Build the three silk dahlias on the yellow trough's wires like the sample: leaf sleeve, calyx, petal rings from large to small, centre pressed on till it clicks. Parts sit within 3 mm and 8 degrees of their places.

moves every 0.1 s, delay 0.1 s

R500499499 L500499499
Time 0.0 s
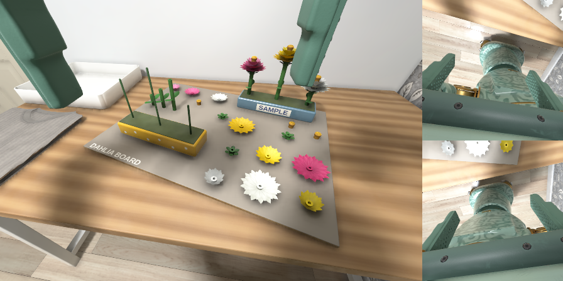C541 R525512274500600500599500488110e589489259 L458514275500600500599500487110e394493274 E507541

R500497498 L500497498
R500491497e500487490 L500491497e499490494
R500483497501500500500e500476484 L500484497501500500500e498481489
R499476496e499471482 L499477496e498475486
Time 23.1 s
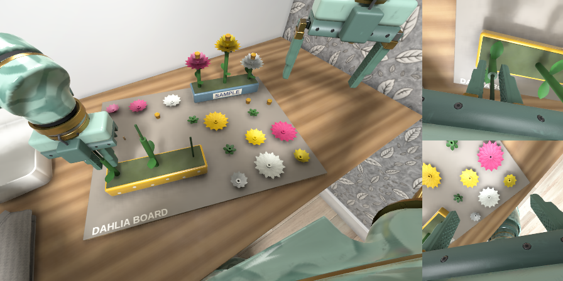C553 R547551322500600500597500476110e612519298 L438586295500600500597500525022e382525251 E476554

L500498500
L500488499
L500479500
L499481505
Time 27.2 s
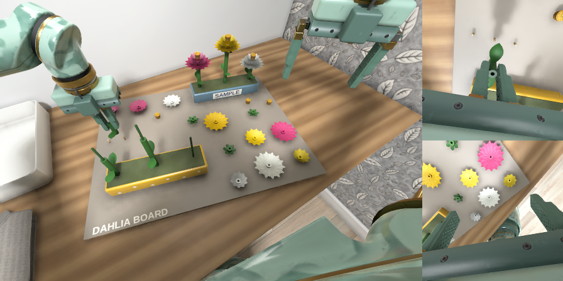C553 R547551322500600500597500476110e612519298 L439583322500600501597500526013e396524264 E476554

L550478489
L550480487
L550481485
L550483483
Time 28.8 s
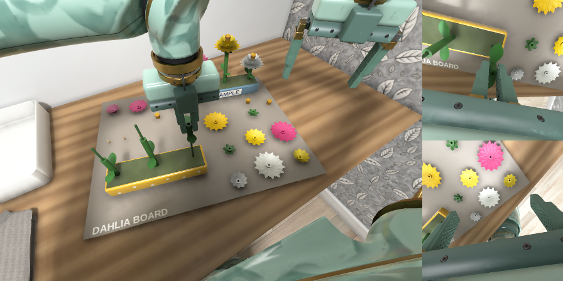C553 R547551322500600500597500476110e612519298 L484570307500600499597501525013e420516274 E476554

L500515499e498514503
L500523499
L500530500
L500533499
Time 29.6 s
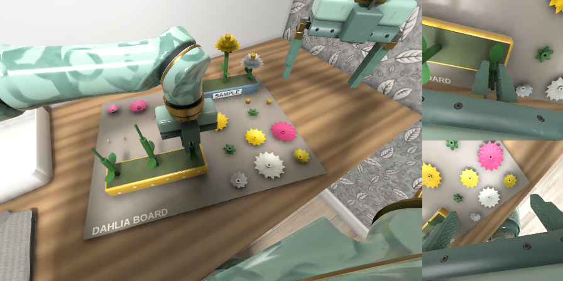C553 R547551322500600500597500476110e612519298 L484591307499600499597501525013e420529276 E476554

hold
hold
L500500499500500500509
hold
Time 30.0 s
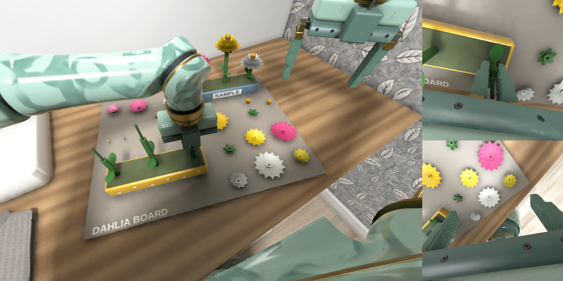C553 R547551322500600500597500476110e612519298 L484592307499600499597501525017e420530276 E476554

hold
hold
L500497500
L500486500
R499500499500500500460 L500474499500499500500
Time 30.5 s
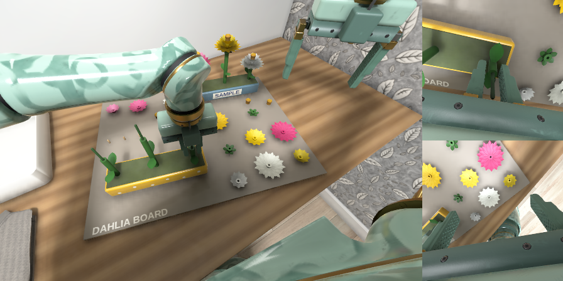C553 R547551322500600500597500476110e612519298 L484590307499600499597501525022e420528276 E476554

R493506498500498500460 L499461498500497500500
R486514498500496500460 L496453498500495500500
R478525498500493500472 L489451496500494500500e491474491
R473534497500489501500 L483453492500493500500
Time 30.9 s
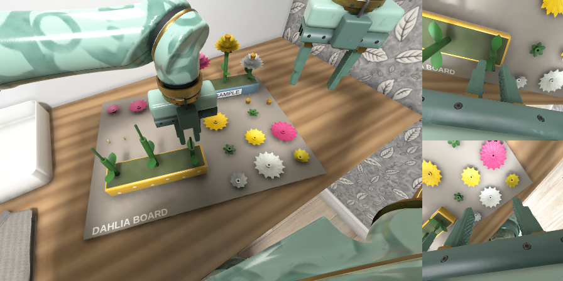C553 R541557321500600500598500482042e609519302 L482571306500600500595500531022e418517274 E476554

R471538497500486501500 L475459487500491500500
R471539497501484501500 L467466483500490500500
R470539496501483500500 L460476479499490500500
R470539497500483500500e475502521 L456485477499490500500
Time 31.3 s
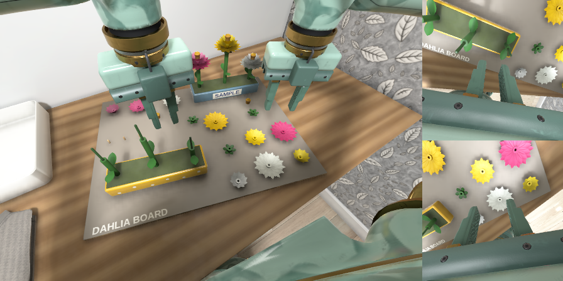C553 R530572320500600500600500501042e601521310 L471557301500600500591500542022e405509265 E476554

R469539497500483501500 L455492475500489500500
R469538498501483501500 L455497474500488501500
R469538497501485501500 L454500473499488501500
R471537497500488501500 L454502473499488500500
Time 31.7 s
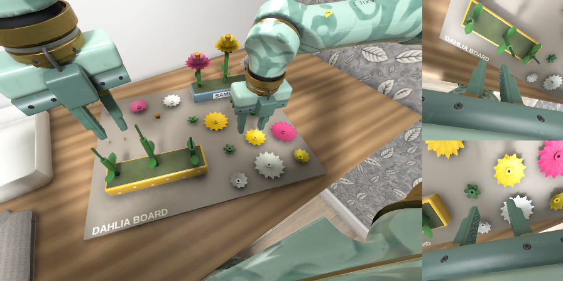C553 R515592319500600500596500528042e587524320 L449554289500600500581500559022e388509251 E476554

R479532498500492501500 L455503473499488500500
R488524499501495501500 L455504472499488501500
R495513499 L455504472500489501500
R499504499500499500500 L455503472500489501500
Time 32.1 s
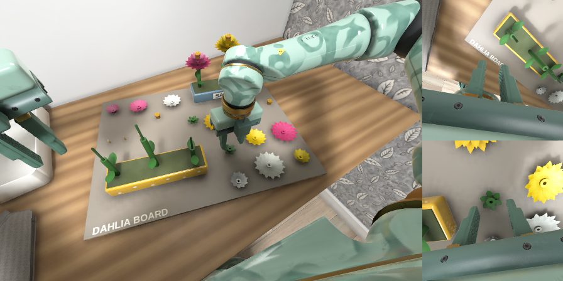C553 R509602318499600501593500536042e580529323 L430555277501600501570499572022e374512232 E476554

L456503471499489501500
L456502471499490501500
L456500471499491501500
L456497471499491500500
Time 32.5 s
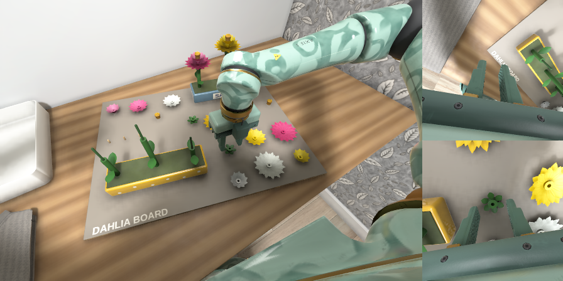C553 R509602319500600500593500537042e580529323 L411556265501600500558499581022e367517210 E476554

L457494471500492500500
L460491473500493501500
L471490480499495501500
L482491488499497501500
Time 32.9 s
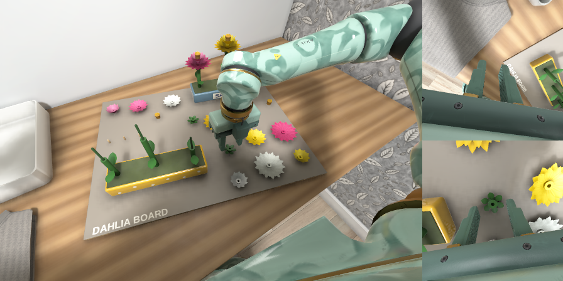C553 R509602319500600500593500537042e580529324 L396553255501600501550498587022e366522192 E476554

L491495495
hold
hold
hold
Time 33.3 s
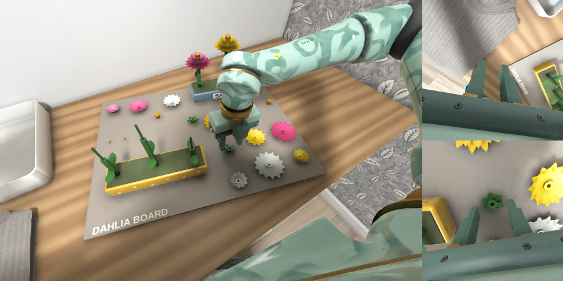C553 R509602319500600500593500537042e580529323 L392551253501600501548499587022e366522191 E476554

R500505500
R500511499500500500497
R501513499
R501510500
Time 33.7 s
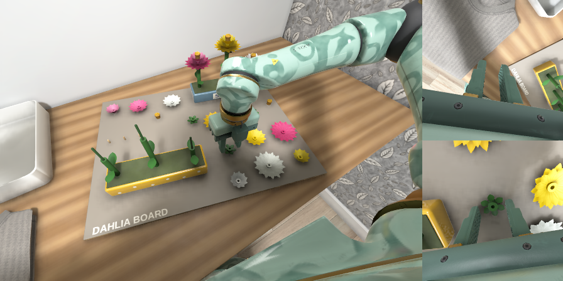C553 R509606318500600500593500537039e579531324 L392551253501600500548499587022e366522191 E476554

R500506500
R500503499
hold
hold
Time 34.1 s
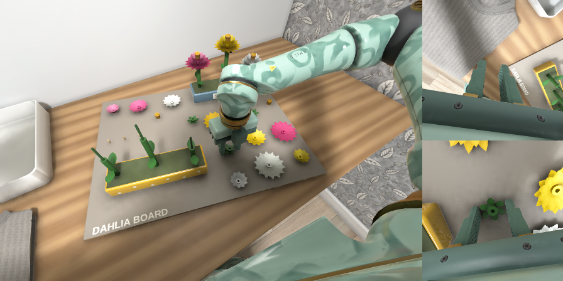C553 R509608318500600500593500537039e579532324 L392551253501600500548499587022e366522191 E476554

R500500500500500500497
hold
R500499500500500500497
hold
R501499500500500500497
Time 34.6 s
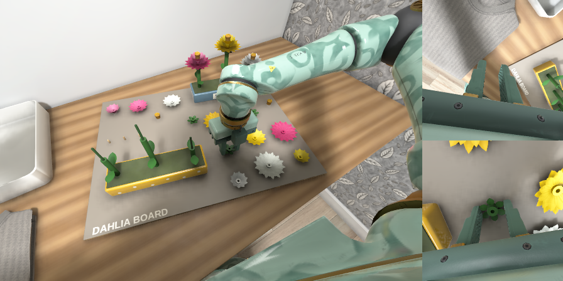C553 R509608319500600500593500537034e579532324 L392551253501600500548499587022e366522191 E476554

hold
R500498499
R500489499500499500500
R499478499500498500500
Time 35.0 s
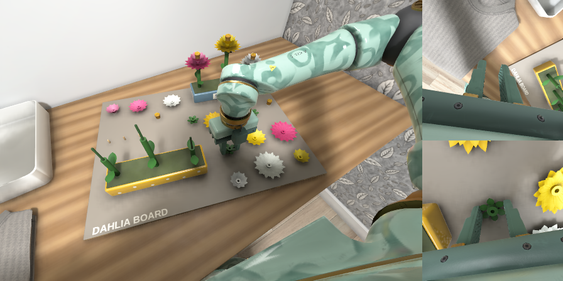C553 R509606318500600500593500537034e579531324 L392551253501600500548499587022e366522191 E476554

R494466498500494500500
R488459496500491500500
R483457494500488500500
R479459492500487500500 L500500499
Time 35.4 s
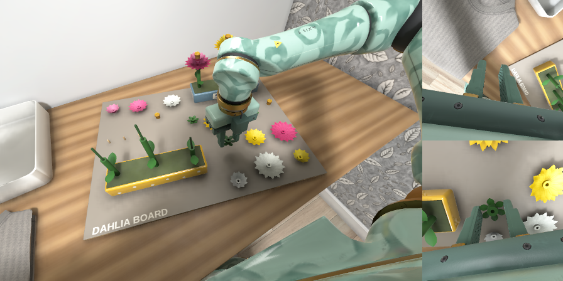C553 R505592317500600500589500546034e576522324 L392551253501600500548499587022e366522191 E476554

R476461490500487500500
R473465488500486500500
R469473485500488500500
R467483482500490500500
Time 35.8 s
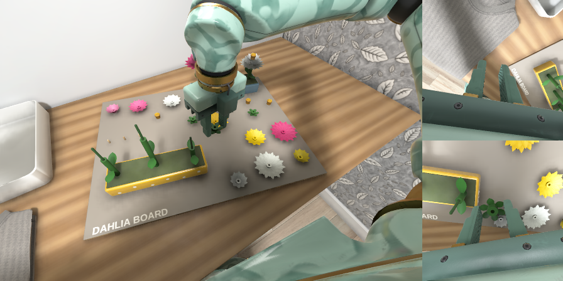C553 R492575312500600500576500565034e564513324 L392551253500600500548499587022e366522191 E476554

R473495485500493500500
R482503490500496501500
R492504495500498501500
hold
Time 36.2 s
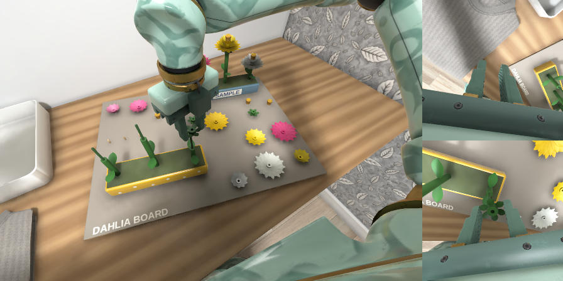C553 R484574307500600501571500570034e554512325 L392551253501600500548499587022e366522191 E476554

hold
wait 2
R500502500499500500500
R500504500499499500500
R500506500
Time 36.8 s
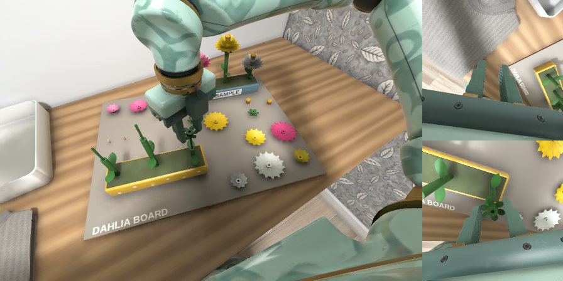C553 R484575307500600500571501570034e554513325 L392551253501600500548499587022e366522191 E476554

R501508500
R501514499
R500519499
R500521500
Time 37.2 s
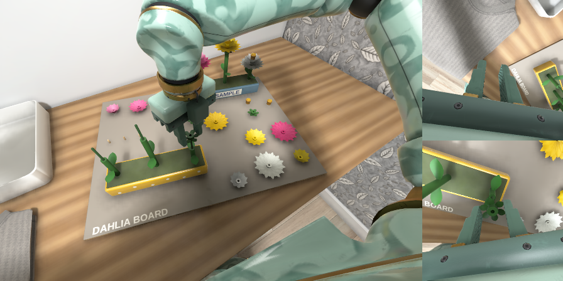C553 R484581307500600500570501571034e554516326 L392551253501600500548499587022e366522191 E476554

R500519500
R500512500
R501506499
hold
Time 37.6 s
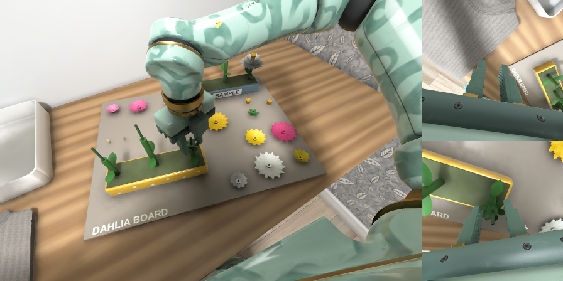C553 R484587307500600500570501571034e553520327 L392551253501600500548499587022e366522191 E476554

R500500500
hold
hold
R501500499500500500509
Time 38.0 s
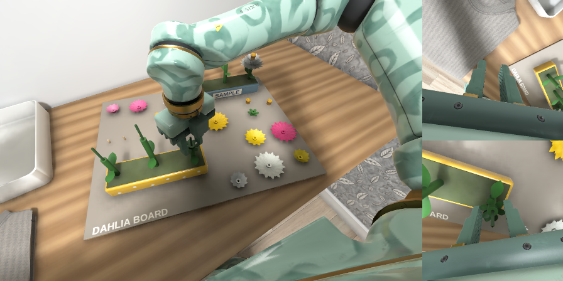C553 R484588307500600500570501571034e553520327 L392551253501600500548499587022e366522191 E476554

hold
hold
R500499500
R500498500
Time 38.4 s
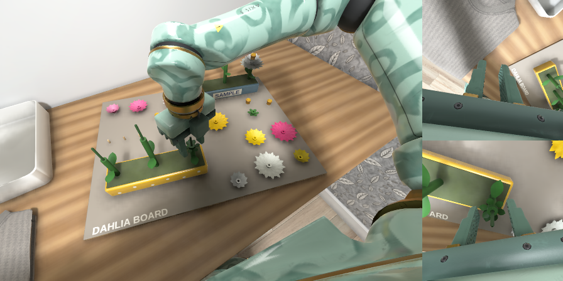C553 R484588307500600500570501571043e553520327 L392551253501600500548499587022e366522191 E476554

R500490499
R502482498500500500540
R511484493500501499540
R523492488499503498537
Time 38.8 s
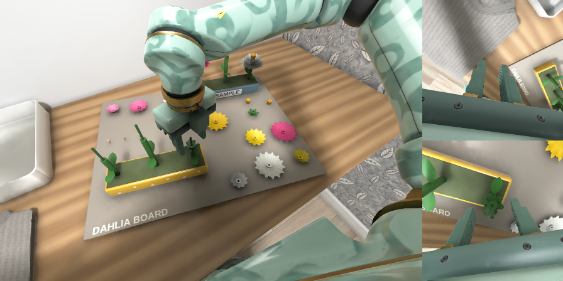C553 R486582306500600500571500571083e555517326 L392551253501600500548499587022e366522191 E476554

R535502487497506497500
R544511489495508496500
R548518497494508495500
R547522504494509495500
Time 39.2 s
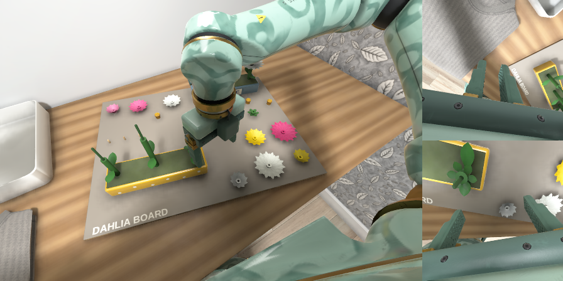C553 R503586302505600493578501563092e570520325 L392551253501600500548499587022e366522191 E476554

R547523508495510495500
R547522508495509496500
R547521505497508498500
R546520503499508499500
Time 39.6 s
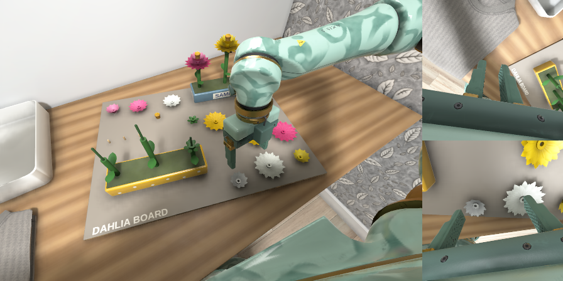C553 R523596305508599485586501552092e590527318 L392551253501600500548499587022e366522191 E476554

R538518500500506499500
R526515499500503499500
R513509499
hold
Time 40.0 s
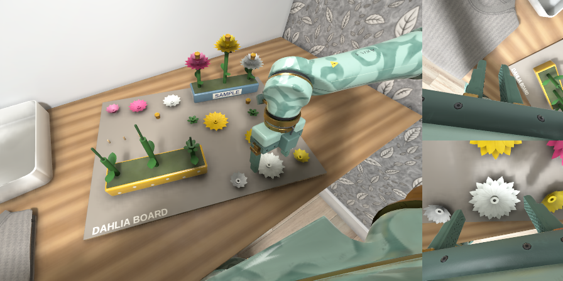C553 R535603305508599485588500547092e602531311 L392551253501600500548499587022e366522191 E476554

hold
hold
R501505500501501500500
R501510500501501500497
R500510500500500500500
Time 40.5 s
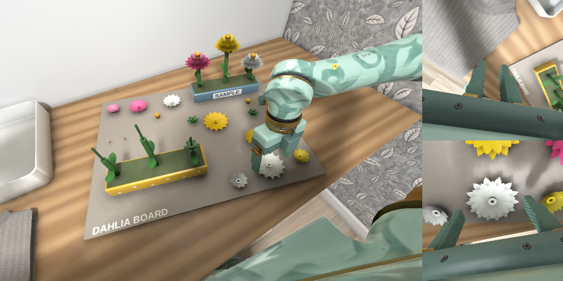C553 R536604305508599485589500546090e602532311 L392551253501600500548499587022e366522191 E476554

R500508500
R500505500
R500503500
hold
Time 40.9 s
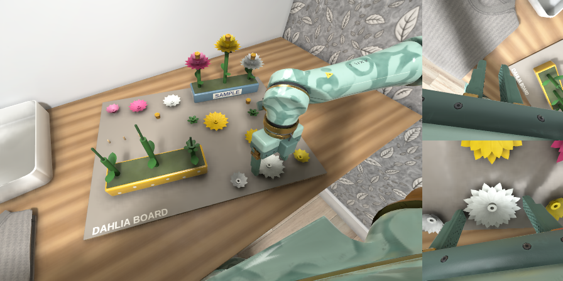C553 R536608306508599485589500546089e601533312 L392551253501600500548499587022e366522191 E476554

hold
R500499499500500500497
hold
R500499500500500500497
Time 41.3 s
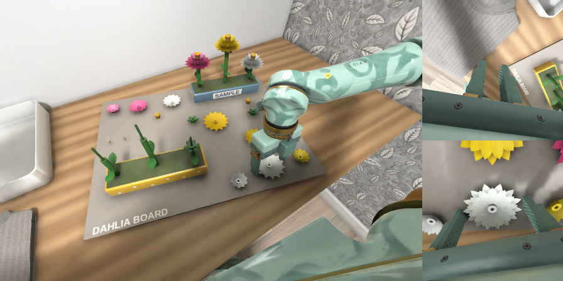C553 R536608305508599485589500546086e601533312 L392551253501600500548499587022e366522191 E476554

R500500500
R500500499500500500497
hold
R500498500
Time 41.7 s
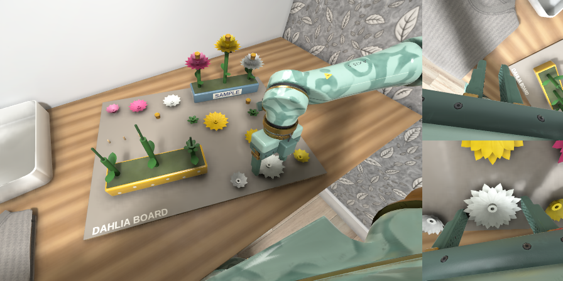C553 R535608305508599485589500546083e601533312 L392551253501600500548499587022e366522191 E476554

R498490500
R493481500
R481473500
R470468500
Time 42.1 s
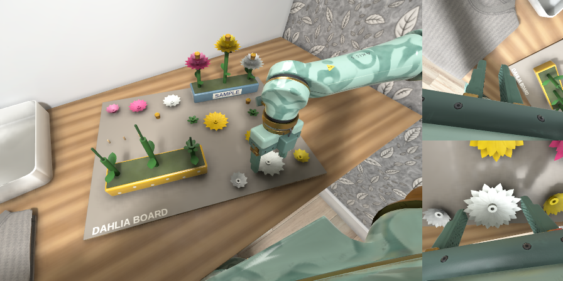C553 R530598306508599485589500546083e598530314 L392551253500600500548499587022e366522191 E476554

R464466501e466479518
R462465502e463477516
R461464502
R461465502
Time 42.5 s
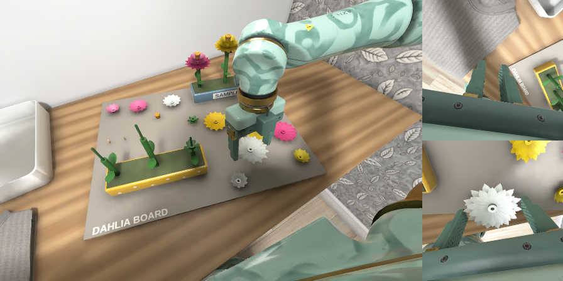C553 R513583306508599485589500546083e582520321 L392551253500600500548499587022e366522191 E476554

R460468502
R458471502
R454479501
R453489500
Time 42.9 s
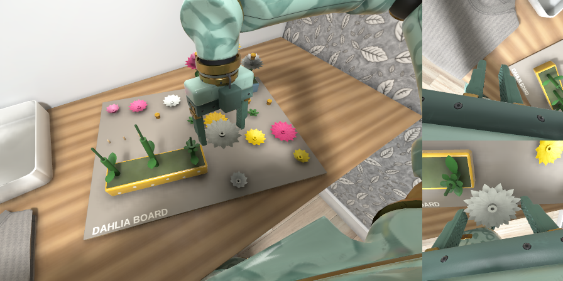C553 R494572307508598485589500546083e564513324 L392551253500600500548499587022e366522191 E476554

R461500499
R474507499
R488507500
hold
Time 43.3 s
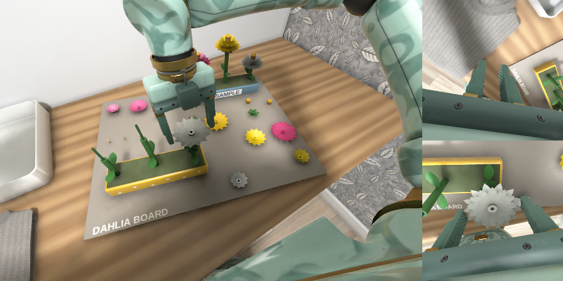C553 R484574307508598484589500546083e552514325 L392551253501600500548499587022e366522191 E476554

R500500500
hold
hold
R501502500
R501504500
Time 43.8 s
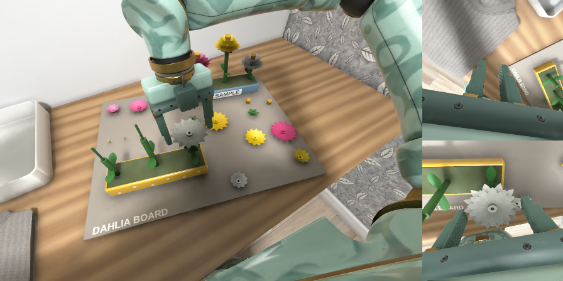C553 R484575307508599485589500546083e552514325 L392551253501600500548499587022e366522191 E476554

R501506500
R500509500
R500517500
R500523499
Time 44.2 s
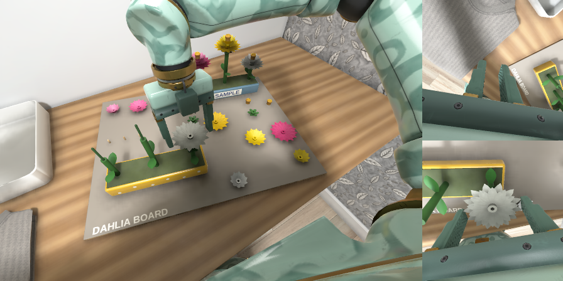C553 R484579307508599485589500546083e551517326 L392551253501600500548499587022e366522191 E476554

R500517499
R501508500
R501502500
hold
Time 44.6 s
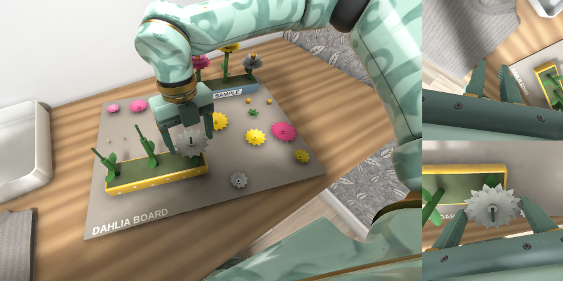C553 R484584307508599485589500546083e551520327 L392551253501600500548499587022e366522191 E476554

hold
R500500499500500500509
hold
hold
hold
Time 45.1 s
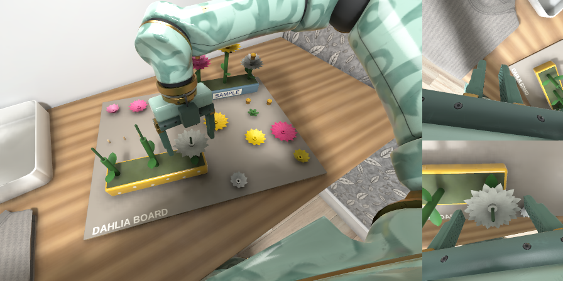C553 R484584307508599485589500546092e551520327 L392551253501600500548499587022e366522191 E476554

R500498500
R500491501
R499484504500501500497
R493485518500505500500
R487489532500509500497
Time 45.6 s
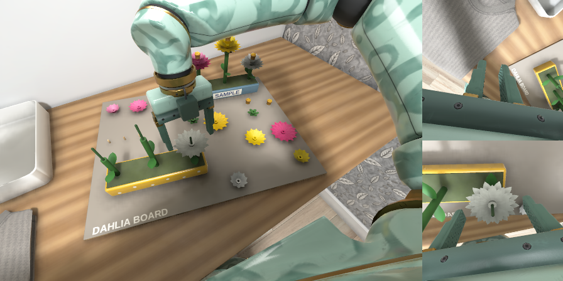C553 R482579312507598484591501542086e551517326 L392551253501600501548499587022e366522191 E476554

R485492541500512500500
R484494544501514500497
R484495543504516501500
R485496541508516502497
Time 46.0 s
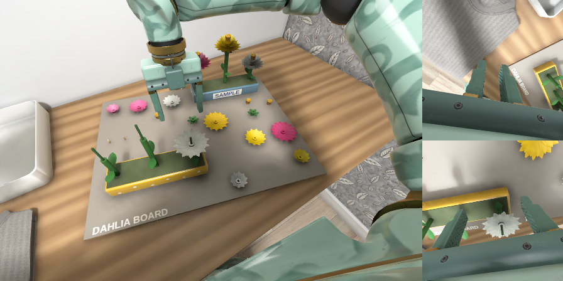C553 R476576329504599484597500524083e546516326 L392551253501600500548499587022e366522191 E476554

R485496539510516502500
R485496538511516501497
R485497539512516501500
R485498540512516501497
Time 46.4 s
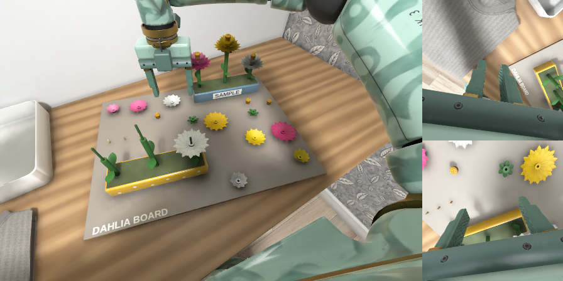C553 R469575346500600499600500500077e539516324 L392551253501600500548499587022e366522191 E476554

R484499543512516500500
R483500546512515499497
R484502543510513498500
R487506536507509499500
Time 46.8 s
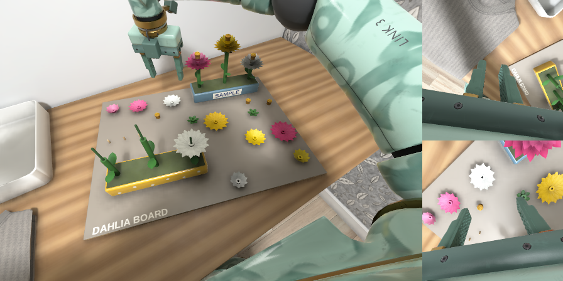C553 R462575366503599514597500477071e524519321 L392551253500600500548499587022e366522191 E476554

R492515521505505500500
R498528508
R500541502
R500549500
